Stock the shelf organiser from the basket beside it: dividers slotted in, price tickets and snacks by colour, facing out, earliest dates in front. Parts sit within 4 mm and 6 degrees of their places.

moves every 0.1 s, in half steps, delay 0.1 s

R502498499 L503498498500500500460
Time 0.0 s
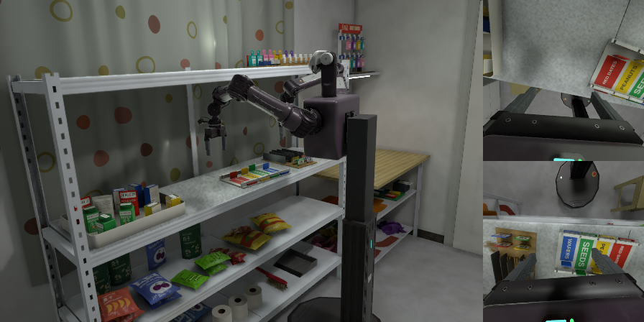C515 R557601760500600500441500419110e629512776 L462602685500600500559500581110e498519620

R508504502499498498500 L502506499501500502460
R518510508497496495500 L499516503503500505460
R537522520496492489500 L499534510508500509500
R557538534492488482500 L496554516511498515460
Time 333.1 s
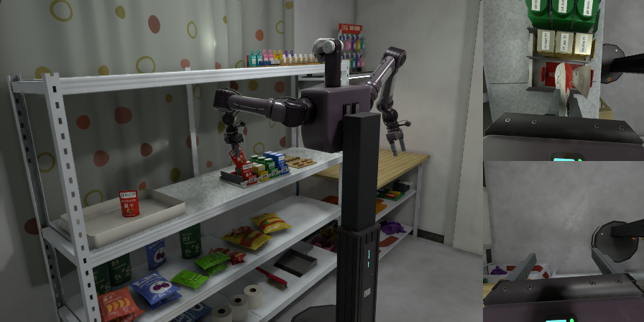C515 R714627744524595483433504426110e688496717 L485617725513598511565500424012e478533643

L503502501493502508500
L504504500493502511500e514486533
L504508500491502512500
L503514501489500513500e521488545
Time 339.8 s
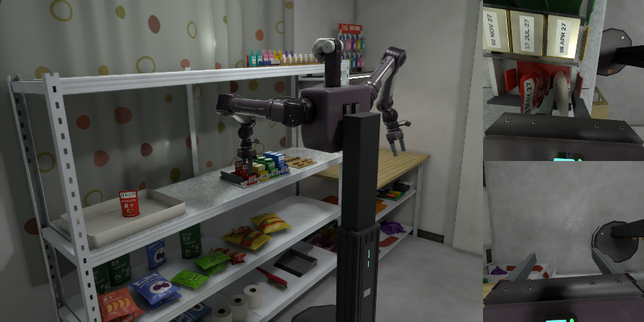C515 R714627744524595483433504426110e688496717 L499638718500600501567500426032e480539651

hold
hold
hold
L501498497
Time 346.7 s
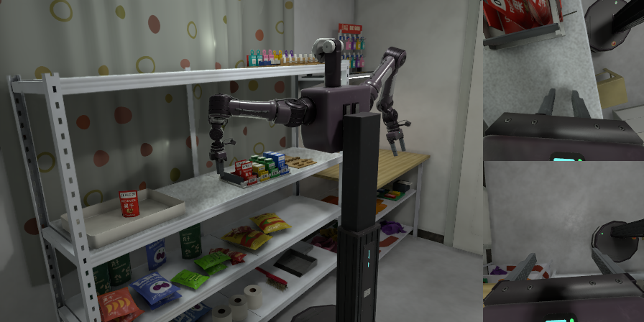C515 R714627744524595483433504426110e689497717 L463630682502600506542505409032e476537611

L432490422504514507500e517510437
L433490423503514510500e519514441
L433488423503516510500e519526445
L432488422502516508500
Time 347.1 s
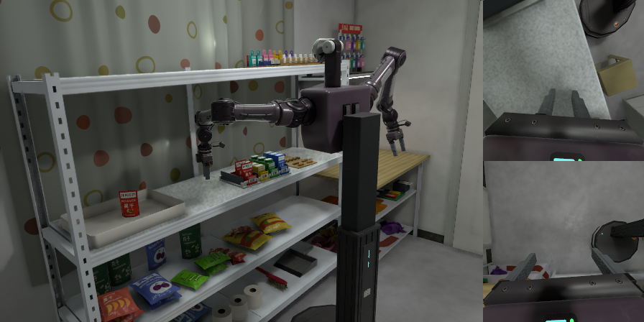C515 R714627744524595483433504426110e688497717 L447628665497600510530510405032e480540596

L432488422502516511500
L433488423500516512500
L432486422500516512500
L432488422499516510500
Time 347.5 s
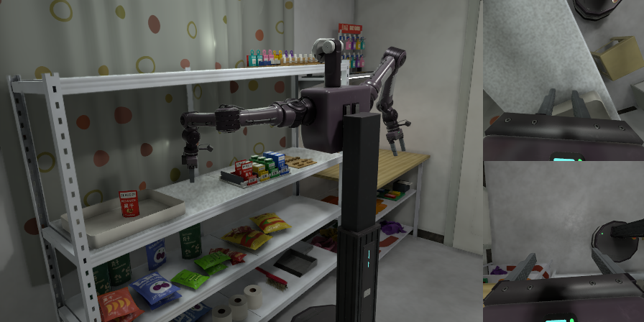C515 R714627744525595483433504426110e688497717 L432625648491599511518513402032e484546585

L433488423497516511500
L438488429497514511500
L446490439496512509500
L462492455497508506500
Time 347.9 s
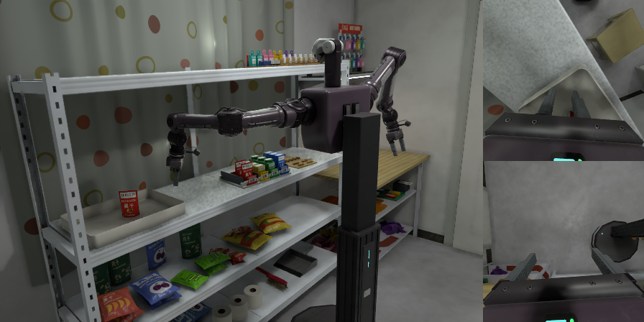C515 R714627744525595483433504426110e688497717 L417623631485598511506512401032e487548582

L478494474499506505500
L493496488
hold
hold
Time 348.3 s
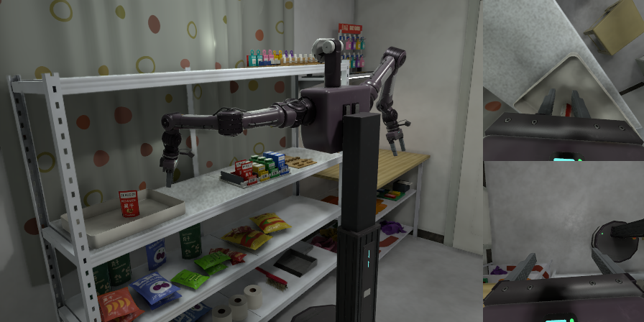C515 R714627744525595483433504426110e688497717 L413622626483598511501511401032e487548581

L502498499
hold
B504506500
B512518500
B520530501
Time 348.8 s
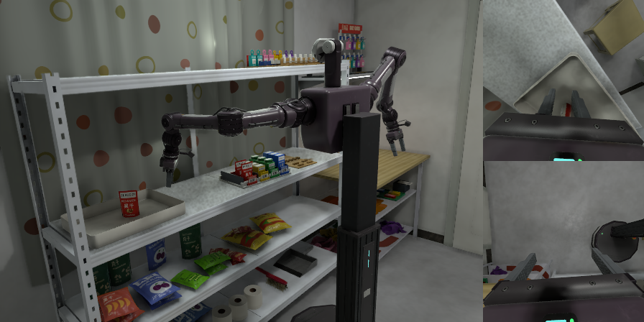C515 R714627744524595483433504426110e687497717 L412621626483598511501511401032e486548581

B526539502
B531545502
B533548502
B531547502
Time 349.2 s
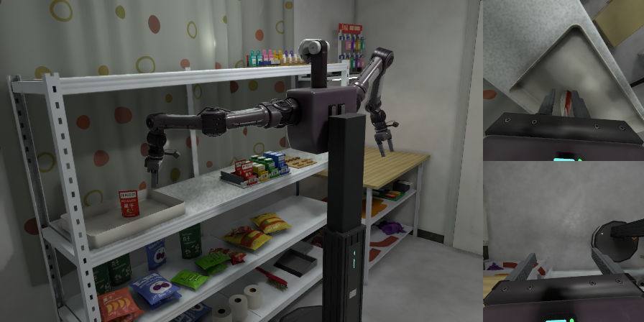C515 R693627743524595483433504426110e667496716 L392622625482598511502511401032e467548580

B527541501
B522533501
B515522501
B507510501
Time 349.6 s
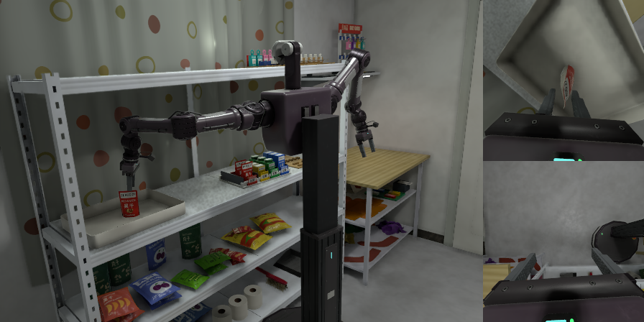C515 R669627743525595483434504425110e645497716 L368623623483598511502511401032e445549578

hold
hold
hold
hold
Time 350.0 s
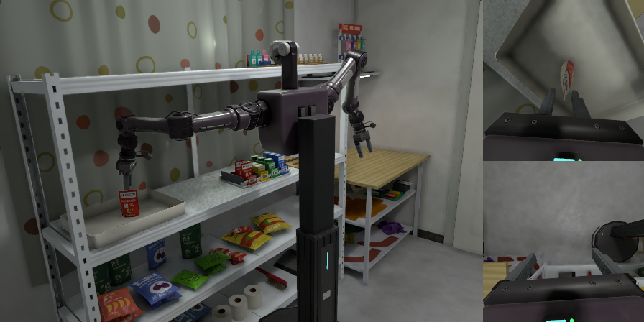C515 R668627743525595483434504425110e642497716 L367621622482598511502511401032e442549577

hold
hold
hold
hold
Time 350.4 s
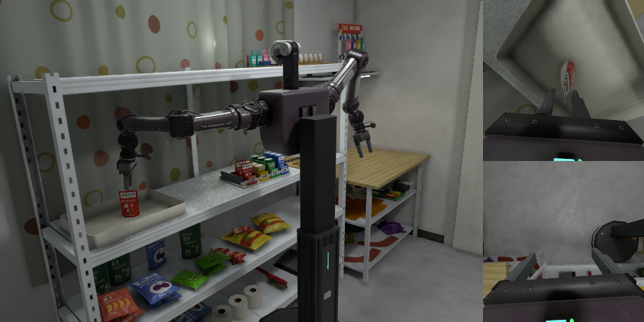C515 R667627743525595483434504425110e642497716 L367622623483598511502511401032e442548578

hold
hold
hold
hold
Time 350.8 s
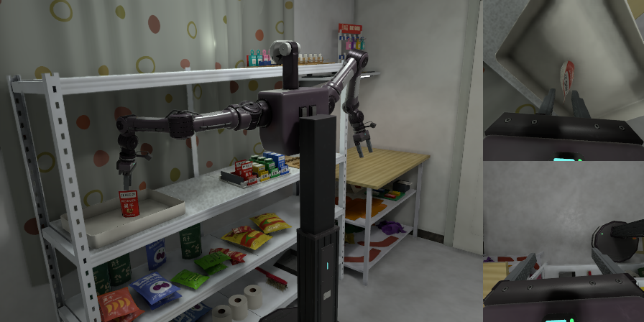C515 R667627743525595483434504425110e642497716 L367622622483598511502511401032e442548578

hold
hold
hold
hold
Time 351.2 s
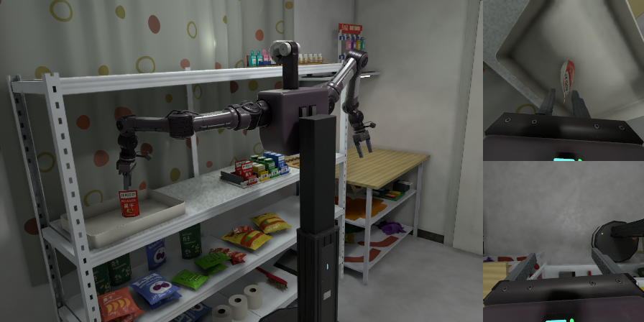C515 R667627743525595483434504425110e642497716 L367622622483598511502511401032e442548578

hold
hold
L504498500
hold
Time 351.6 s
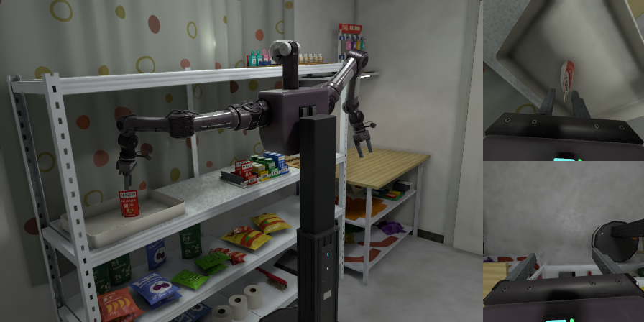C515 R667627743525595483434504425110e642497716 L367622622483598511502511401032e442548578

hold
hold
L502502499499498498500
L499512498497494495500
L499532498494494490500
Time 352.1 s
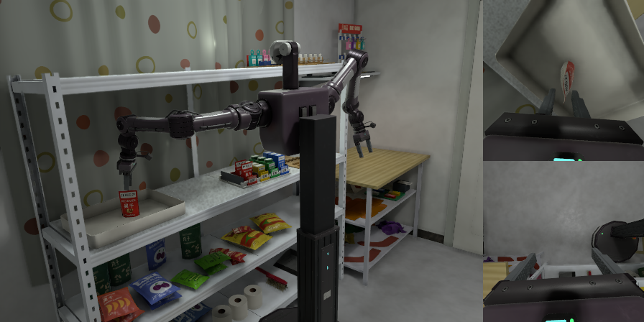C515 R667627743525595483434504425110e642497716 L367622622483598510503511401032e441548578

L500552500490494483500
L500558500489496481500
L500554500490500483500
L503540498494500490500
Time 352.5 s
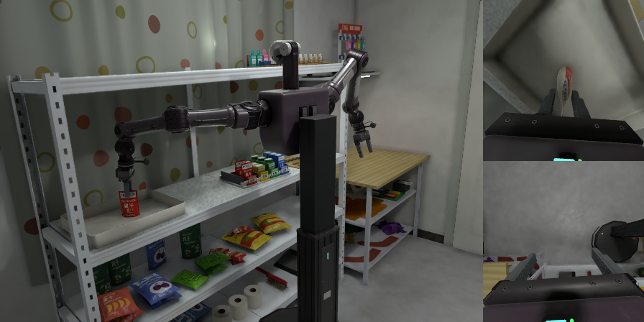C515 R667627743525595483434504425110e642497716 L366632623494600503508504400032e435544590

L505524497497500495500
L504510495
hold
hold
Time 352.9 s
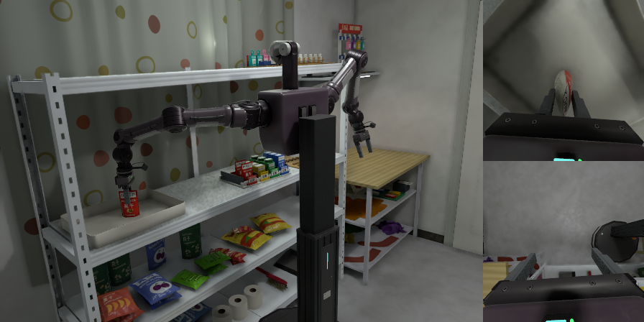C515 R667627743525595483434504425110e642497716 L366639622500600500508500400032e432545598

hold
hold
hold
L502498499
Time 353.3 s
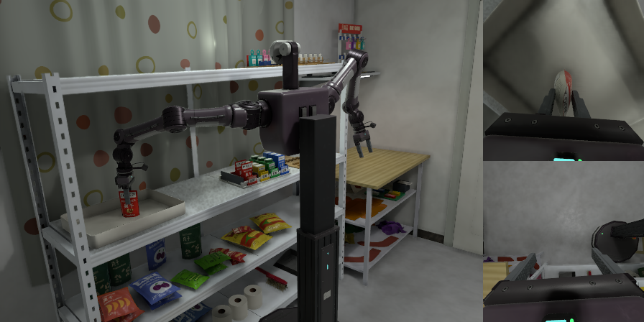C515 R667627743525595483434504425110e642497716 L366639622500600500508500400032e432545598

L502498499
hold
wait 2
L502498499500500500497
hold
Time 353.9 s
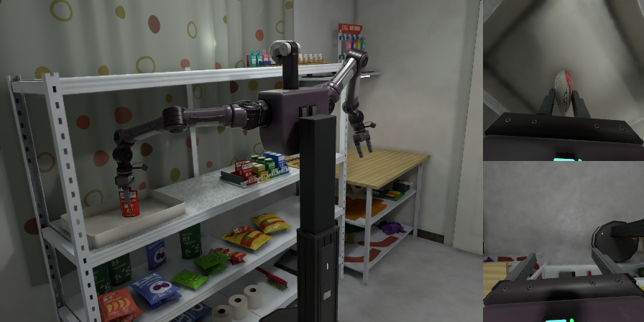C515 R667627743525595483434504425110e642497716 L366639622500600500508500400032e432545598

hold
hold
hold
L503498501500500500497
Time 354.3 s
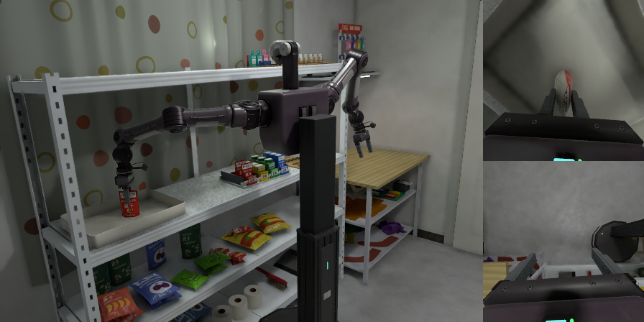C515 R667627743525595483434504425110e642497716 L366639622500600500508500400029e432545598

hold
L503498498500500500497
hold
L502498499501500502497
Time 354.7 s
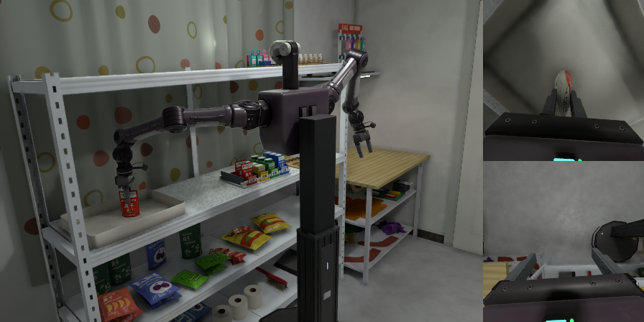C515 R667627743525595483434504425110e642497716 L366639623500600500508500400024e432545598

hold
L502498499500500500497
hold
L502498499500500500497
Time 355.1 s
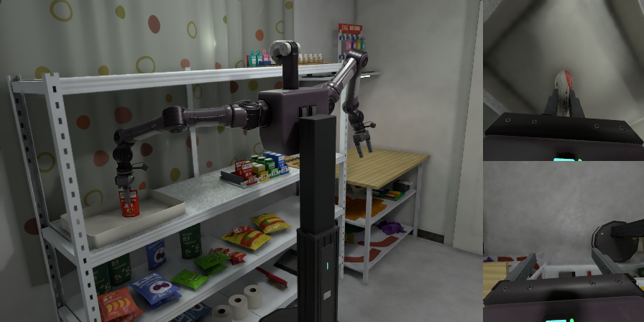C515 R667627743525595483434504425110e642497716 L366639622500600500508500400019e432545598

L503498498
L503498498500500500497
hold
hold
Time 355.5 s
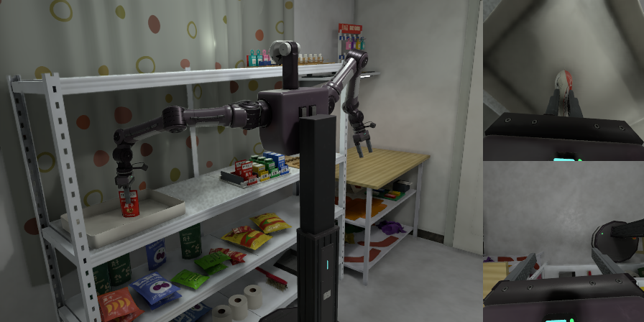C515 R667627743525595483434504425110e642497716 L366639622500600500508500400014e432545598

L502498499500500500497
hold
hold
hold
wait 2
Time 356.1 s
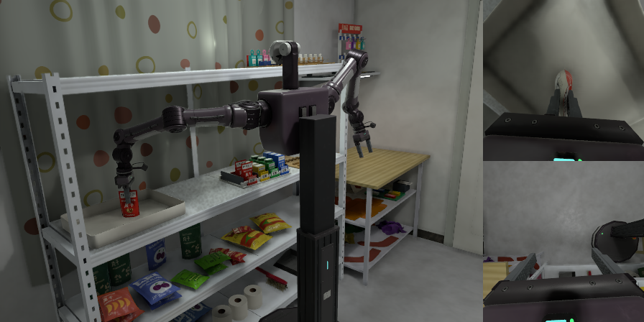C515 R667627743525595483434504425110e642497716 L366639622500600500508500400012e432545598

L503498498
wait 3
L503484498502500503500
L505470497503500505500
L509450495507500512500
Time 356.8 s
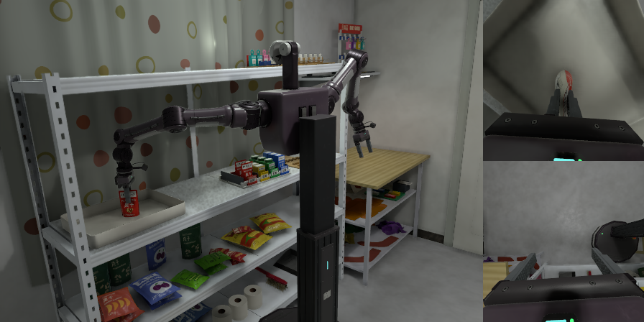C515 R667627743525595483434504425110e642497716 L366638622499600500508501400012e432545596

L511432496510500522500
L513422495514500524500
L515420498517500522500
L523426517519498521500
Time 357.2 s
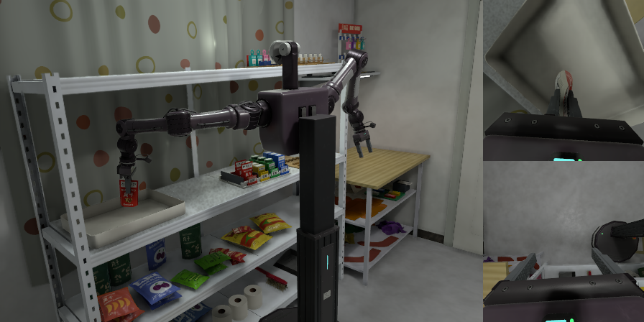C515 R667627743525595483434504425110e642497716 L368625622486599508507509401012e441548579

L535436540521494516500
L547460565516492504500e517506481
L557486583513492495500e501488497
L564498590510492490500e490488510
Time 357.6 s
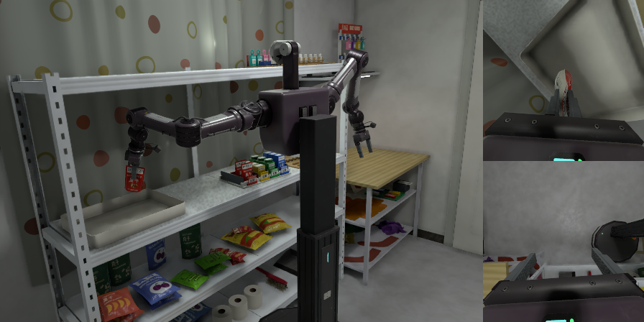C515 R667627743525595483434504425110e642497716 L374612627474594520509523403012e449553569

L565498589510490490500
L564498588510490490500
L567500584511490487500
L568498583510490485500
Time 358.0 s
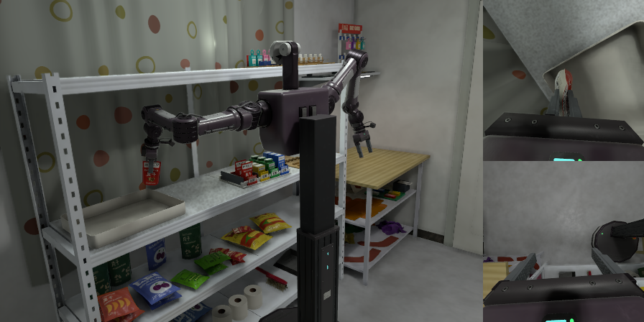C515 R667627743525595483434504425110e642497716 L389612650479594526519530406012e446551573

L568498583508490486500
L568498583506492487500
L569498580506492487500
L573498578505490485500
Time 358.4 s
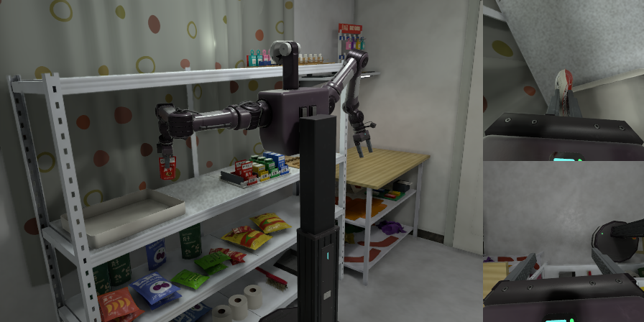C515 R667627743525595483434504425110e642497716 L404612669487594531529533410012e440547580

L574498577504490486500e474474554
L573498575504490486500e475470556
L575498574504490486500
L579498572501490486500
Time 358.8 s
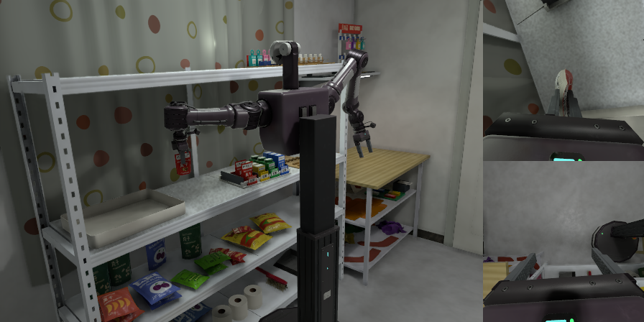C515 R667627743525595483434504425110e642497716 L420612687494594533539532414012e435542591

L580498571501490486500
L579498570501490486500
L580498567501490486500
L582498566499490482500e494480582
